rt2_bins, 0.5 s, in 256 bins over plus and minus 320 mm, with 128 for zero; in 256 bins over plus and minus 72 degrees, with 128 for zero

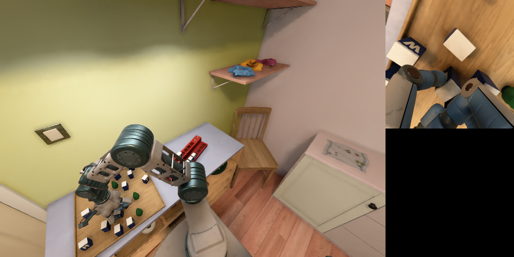R 436 244 852, 0 0 -100, 95 -31 0, 20, tips 0 -20 157, -23 0 98, 0 19 158, -21 0 125. Base. Camera 6 108 1576, 61 -50 -62, -64 -77 0

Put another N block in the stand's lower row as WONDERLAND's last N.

0 128 126 148 128 128 128 247 128 128 128 128 128 128 128 128 128 128 128 128 128 128 128
